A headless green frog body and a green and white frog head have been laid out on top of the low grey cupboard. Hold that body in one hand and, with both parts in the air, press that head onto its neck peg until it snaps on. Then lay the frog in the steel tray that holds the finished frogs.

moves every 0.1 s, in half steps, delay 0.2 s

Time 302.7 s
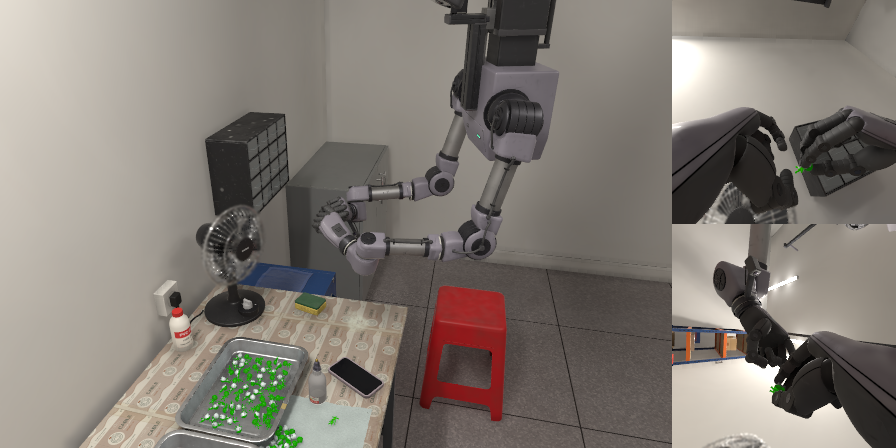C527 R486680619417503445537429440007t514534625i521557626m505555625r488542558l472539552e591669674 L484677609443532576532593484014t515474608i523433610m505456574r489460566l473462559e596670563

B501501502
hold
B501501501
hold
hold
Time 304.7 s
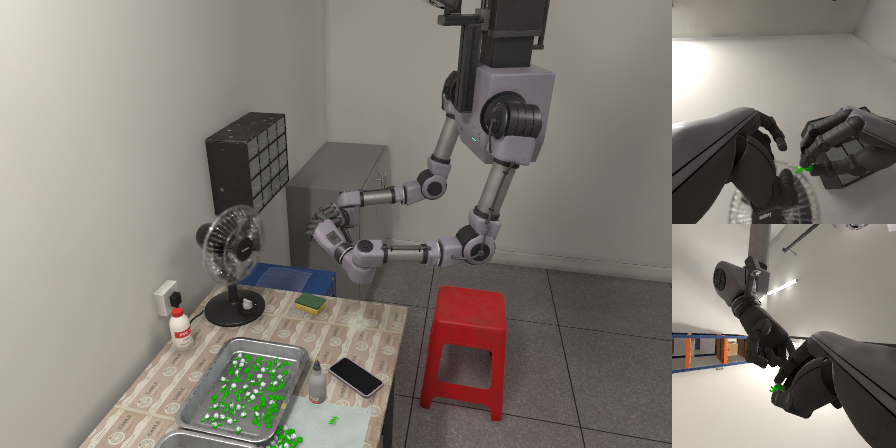C527 R480680606420503441540429442007t515534625i521558626m505555625r488542558l472539552e582669666 L479677596440532573533593485014t515474608i523433610m505456574r489460566l473462559e593670555

B507506508
B508506509
B508507509
B508507509
B508507508
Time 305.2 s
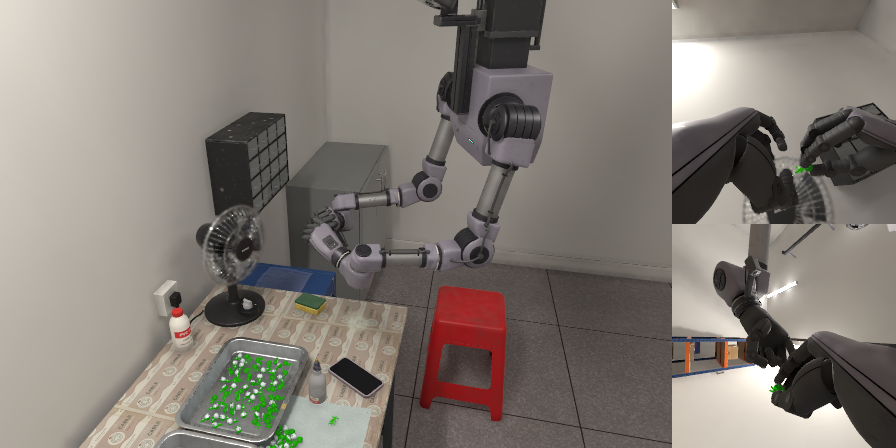C527 R476680599421503438542429443007t515534625i521558626m505555625r488542558l472539552e577669662 L476677589438532571533593486014t515474608i523433610m505456574r489460566l473462559e591670551

B508507509
B508507509
B508507509
B507507508
B507506508
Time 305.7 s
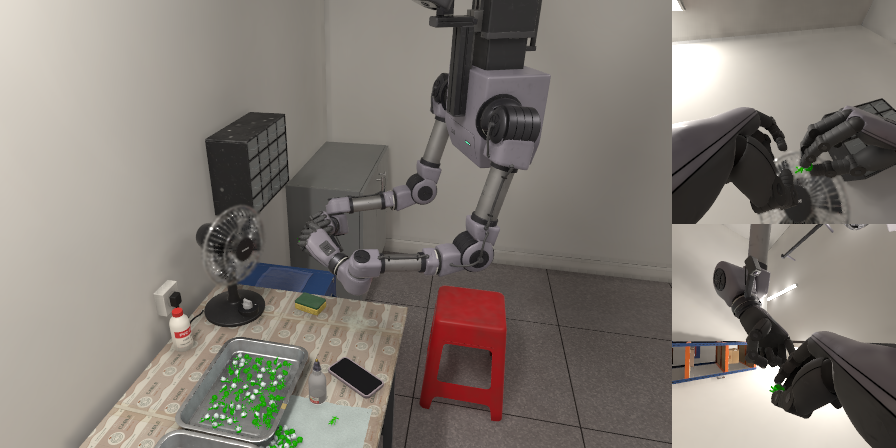C527 R473680590424503436544429445007t515534625i521558626m505555625r488542558l472539552e571669656 L473677580435532569533593488014t515474608i523433610m505456574r489460566l473462559e589670546

Rt501509497 B507506507
B506506507
B506505506
B505504506
B505504505
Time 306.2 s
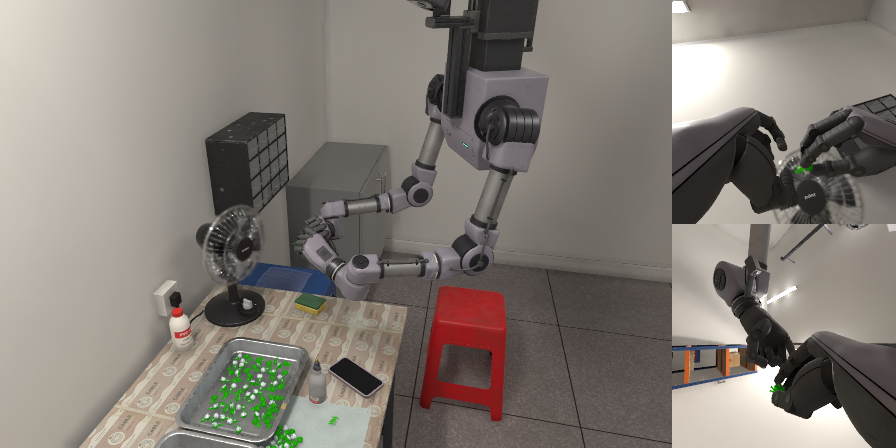C527 R470680582425503433545429446008t515534624i521558626m505555625r488542558l472539552e566669651 L471677572433532567534593489014t515474608i523433610m505456574r489460566l473462559e588670542

B504504505
B503503504
B503502503
hold
B501501501
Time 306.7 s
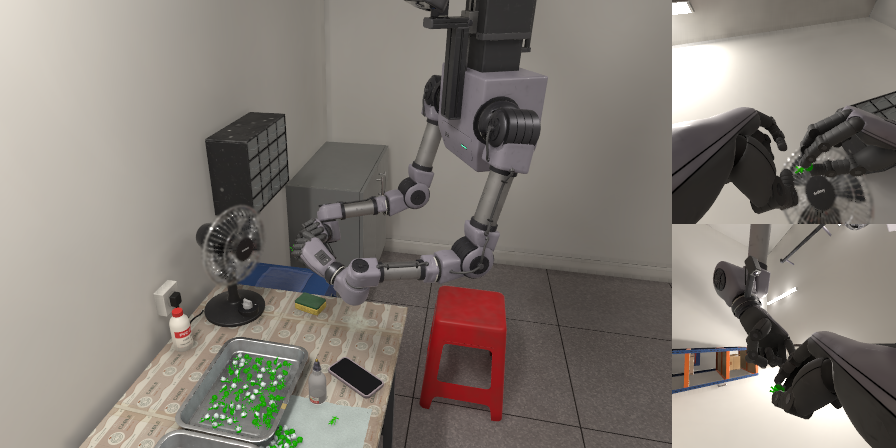C527 R469680576427503432546429447008t515534624i521558626m505556625r488542558l472539552e563669648 L469677566432532566534593489014t515474608i523433610m505456574r489460566l473462559e587670539

hold
hold
hold
B501501501
hold
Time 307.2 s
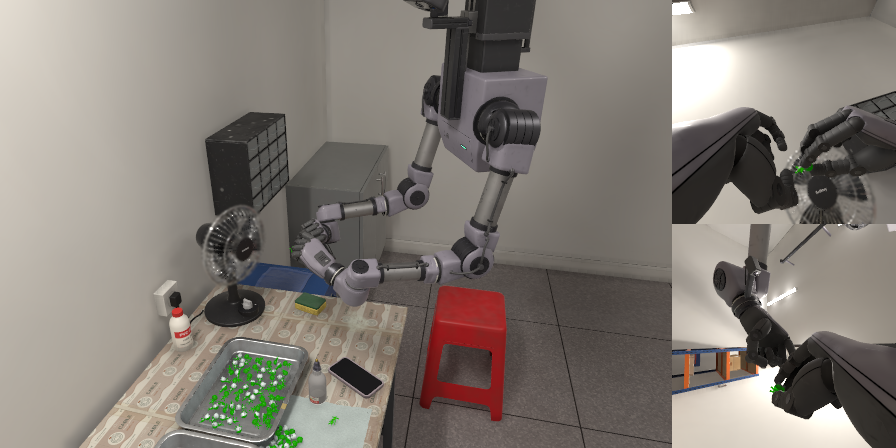C527 R468680576427503432547429447008t515534624i521558626m505556625r488542558l472539552e563669647 L469677565432532565534593489014t515474608i523433610m505456574r489460566l473462559e587670538

B502501502
B502501502
B502502502
B502502502
B502502502
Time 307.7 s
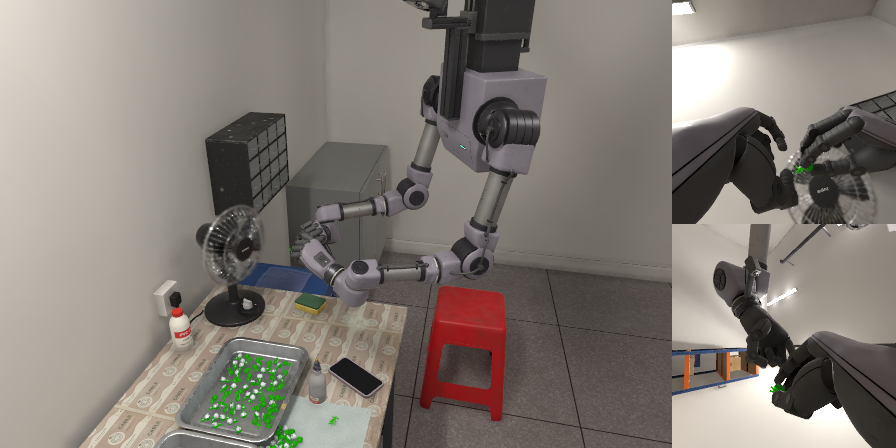C527 R468680574427503431547429447008t515534624i521558626m505556625r488542558l472539552e562669646 L469677564431532565534593490014t515474608i523433610m505456574r489460566l473462559e586670537

B502502503
B503503503
B503503503
B503503504
B503502504
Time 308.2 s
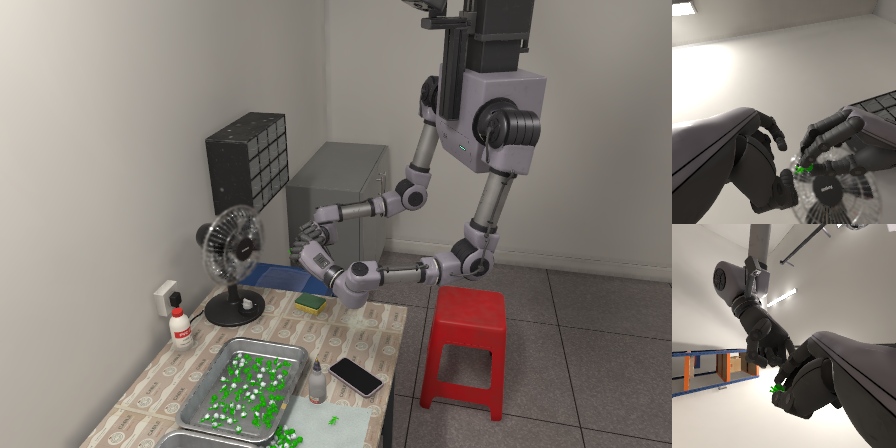C527 R467680572428503431547429448008t515534624i521558626m505556625r488542558l472539552e561669644 L468677562431532564534593490014t515474608i523433610m505456574r489460566l473462559e586670536

B504503504
B504503504
B504503504
B504503504
B504504504
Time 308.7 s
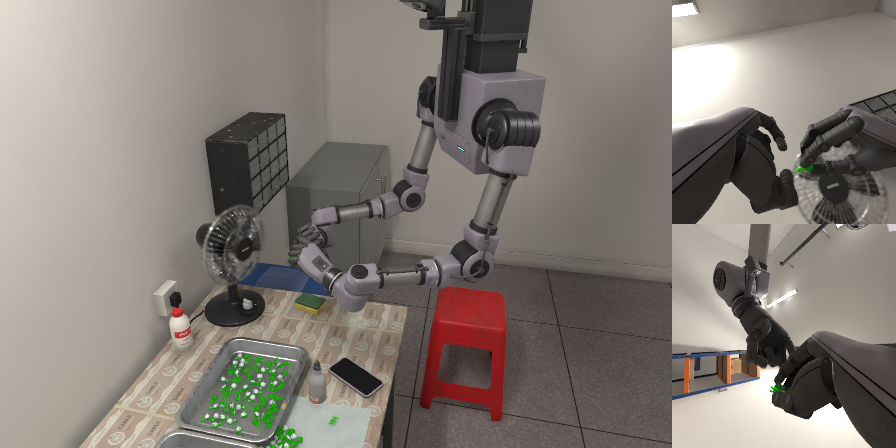C527 R466680568429503430548429448008t515534624i521558626m505556625r488542558l472539552e558669642 L467677558430532563534593490014t515474608i523433610m505456574r489460566l473462559e585670534

B504504504
B504504505
B504503505
B504503505
B504504504
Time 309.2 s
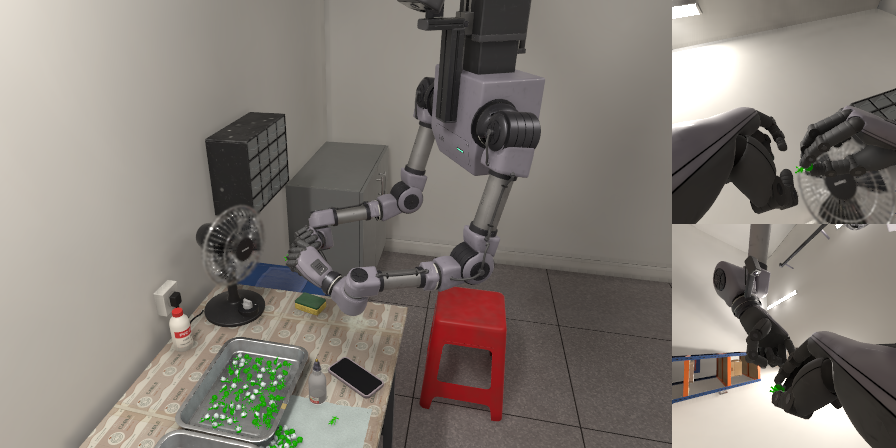C527 R465680563430503428549429449008t515534624i521558626m505556625r488542558l472539552e556669639 L466677553429532562534593491014t515474608i523433610m505456574r489460566l473462559e585670531

B504504504
B504503504
B504503504
B504503505
B504504505
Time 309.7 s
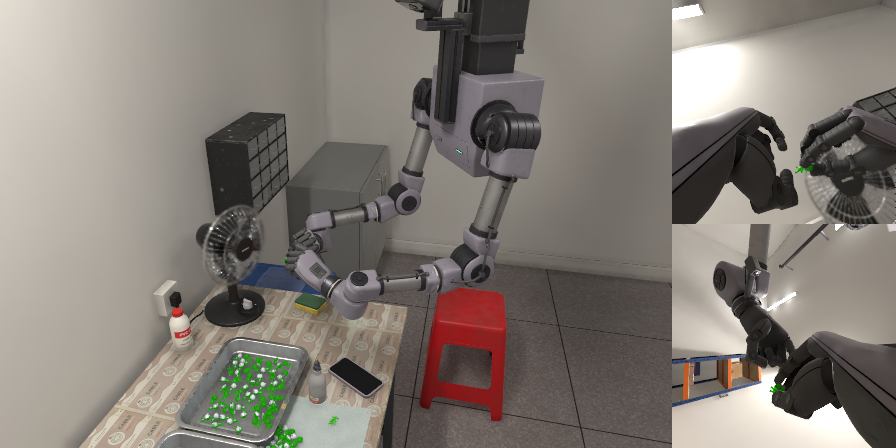C527 R464680558431503427550429450008t515534624i521558626m505556625r488542558l472539552e554669636 L465677548428532561535593491014t515474608i523433610m505456574r489460566l473462559e584670529

B503503504
B503503503
B503503503
B504503504
B504503504
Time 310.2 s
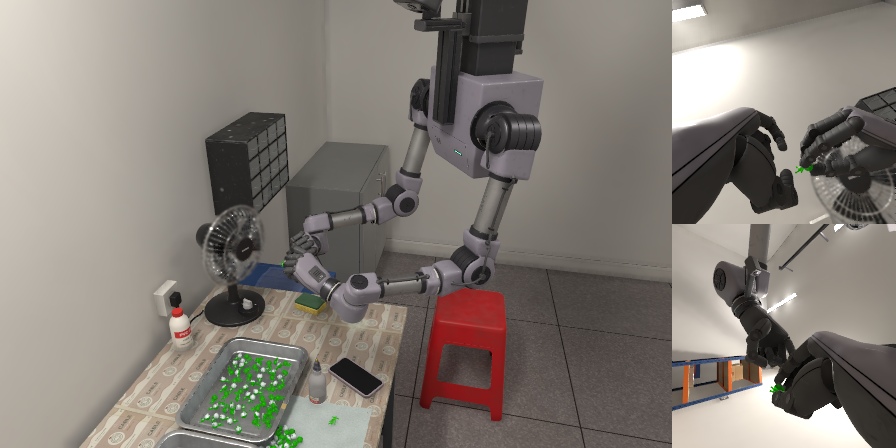C527 R463680554433503426551429451008t515534624i521558626m505556625r488542558l472539552e551669633 L464677544427532560535593492014t515474608i523433610m505456574r489460566l473462559e584670526

B503502503
B502502503
B502502503
B502502502
B502502502
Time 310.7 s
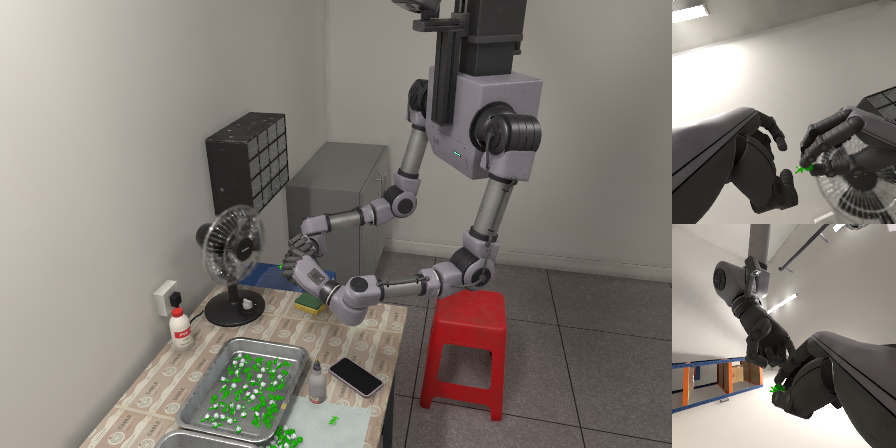C527 R462680551434503425551429451008t515534624i521558626m505556625r488542558l472539552e550669631 L464677541426532559535593492014t515474608i523433610m505456574r489460566l473462559e583670524

B502502502
hold
B501501501
hold
B501500501
